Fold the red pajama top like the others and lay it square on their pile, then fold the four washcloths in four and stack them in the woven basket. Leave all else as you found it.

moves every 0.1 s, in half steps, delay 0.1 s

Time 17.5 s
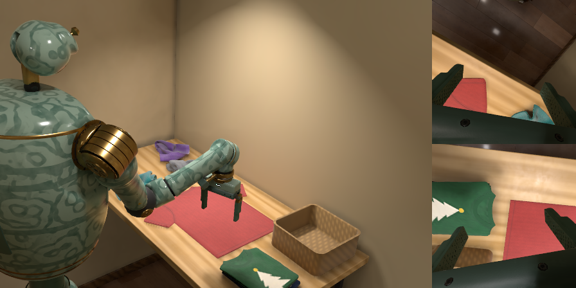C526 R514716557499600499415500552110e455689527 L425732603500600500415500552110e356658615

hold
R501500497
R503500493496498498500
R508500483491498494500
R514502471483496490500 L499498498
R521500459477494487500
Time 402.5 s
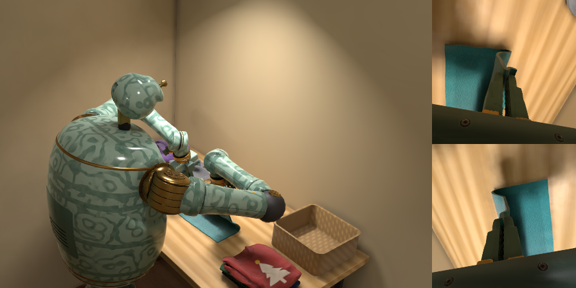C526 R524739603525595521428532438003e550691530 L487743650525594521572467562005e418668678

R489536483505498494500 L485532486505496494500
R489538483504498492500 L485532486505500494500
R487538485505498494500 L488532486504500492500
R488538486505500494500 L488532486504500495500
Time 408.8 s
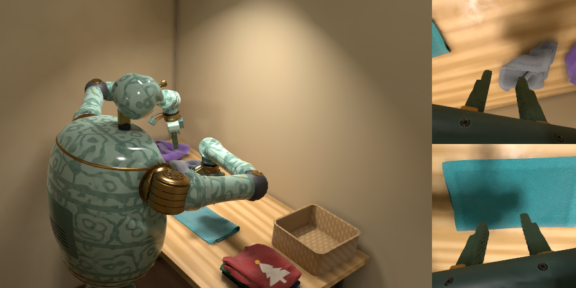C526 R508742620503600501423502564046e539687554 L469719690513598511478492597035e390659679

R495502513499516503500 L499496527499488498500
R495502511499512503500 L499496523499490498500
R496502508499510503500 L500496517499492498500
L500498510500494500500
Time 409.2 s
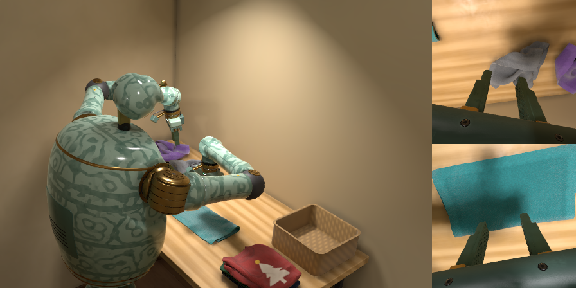C526 R506743623500600500431500573046e537688557 L469718696513598511468494595035e391659679

R498500501
L500498500
hold
R500502500
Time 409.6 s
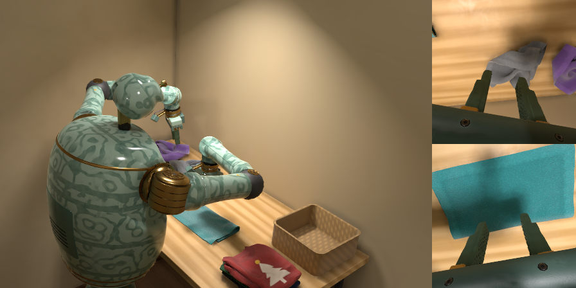C526 R506743624500600500433500574046e536688558 L469718698513599511465494594035e391659679

R499514498
R496530498
R494546499
R494556499502502499500
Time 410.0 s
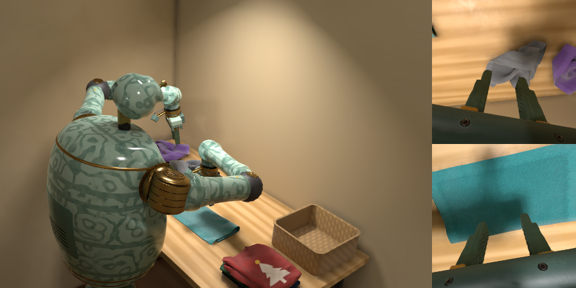C526 R506748624500600500433500574046e536691557 L469718698513598511466494594035e391659679

R494560499
R494556499
R496548498
R497538499
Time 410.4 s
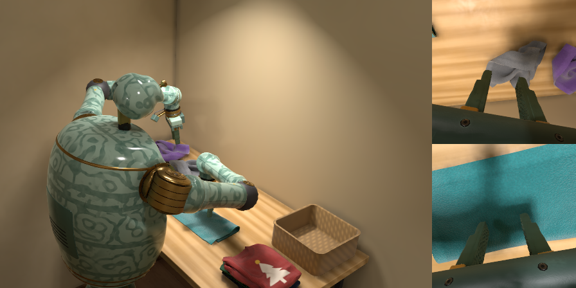C526 R505761624500600500434500575046e533698557 L469718698513598511466494594035e391659679

R497520499
R499506498
hold
hold
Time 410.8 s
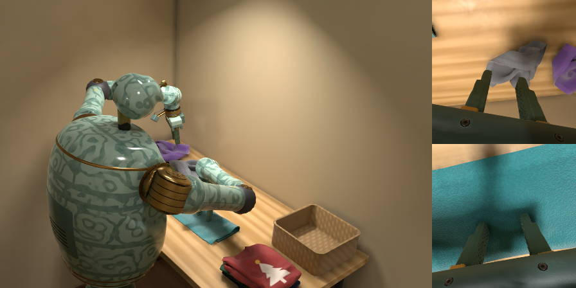C526 R505765624500600500434500575046e531702556 L469718698513598511466494594035e391659679

hold
R500500500
R500504500
R499506498
R499506498
R500506500
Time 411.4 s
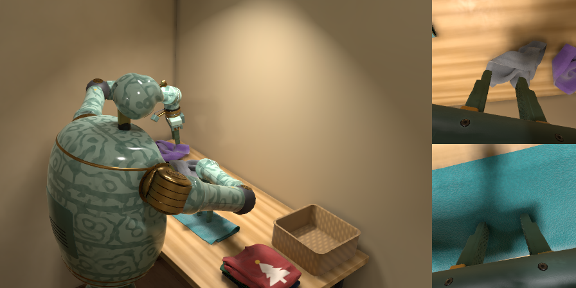C526 R505766624500600500434500575046e531702556 L469718698513599511466494594035e391659679

R500506500
R499504498
hold
hold
R499504498500500500490
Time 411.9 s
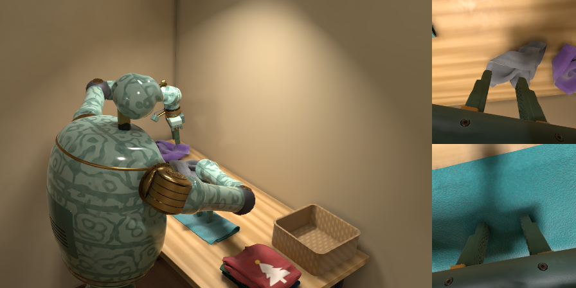C526 R505767624500600500434500575046e531702556 L469718698513598511466494594035e391659679

R499506498500500500490
R499506498500500500490
R500504500500500500490
R500504500500500500490
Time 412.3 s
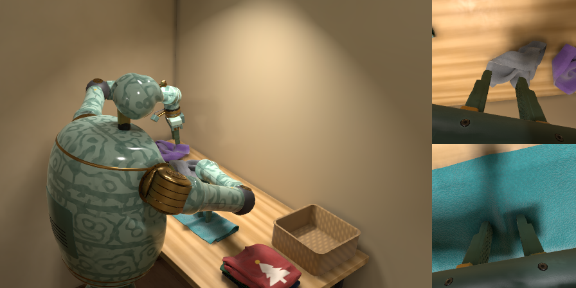C526 R505767624500600500434500575035e531702556 L469718698513598511466494594035e391659679

R500506500500500500490
R499506498500500500490
R501506497500500500491
R501506497500500500491
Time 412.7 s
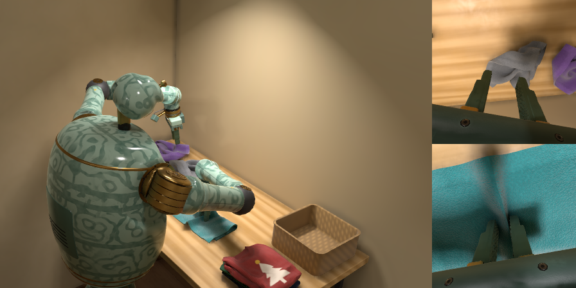C526 R504767624501600500434500575018e531702556 L469718698513598511466494594035e391659679

R499506498500500500493
R499506498500500500494
R499506498498500501495
R499506498498500501495
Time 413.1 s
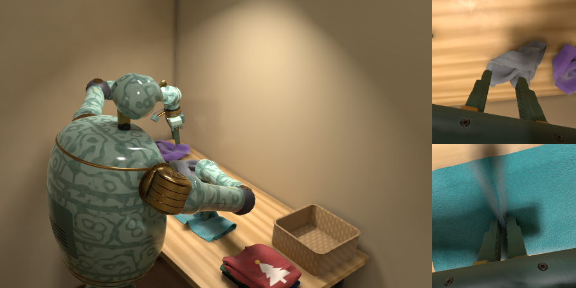C526 R504767624501600501434500575010e531702556 L469718698513598511466494594035e391659679

hold
hold
R502504499
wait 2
R501496497
R501484497
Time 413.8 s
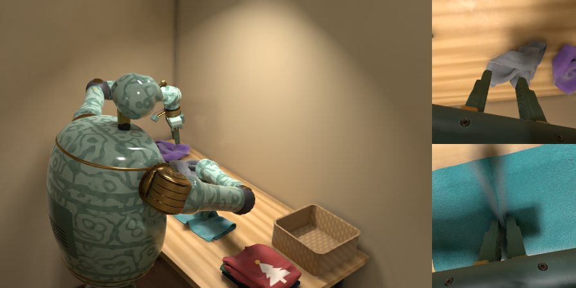C526 R504767624500600500434500575009e531702557 L469718698513598511465494594035e391659679

R500474500
R500466500
R502458499
R503454501
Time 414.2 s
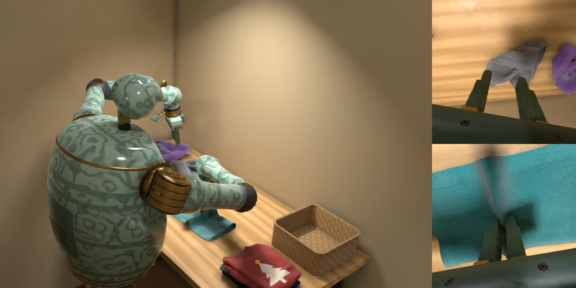C526 R505761624500600500434500575008e532699557 L469718698513598511466494594035e391659679

R503450501499502498500
R506444501
R511436502502500499500
R519432504503500498500
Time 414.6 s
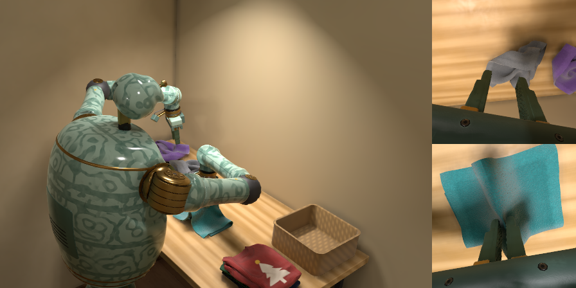C526 R505750624501600500434500575008e535692558 L469718698513598511465494594035e391659679

R528434505502500496500
R534438508502502496500
R539452507502502496500
R542466508502500496500
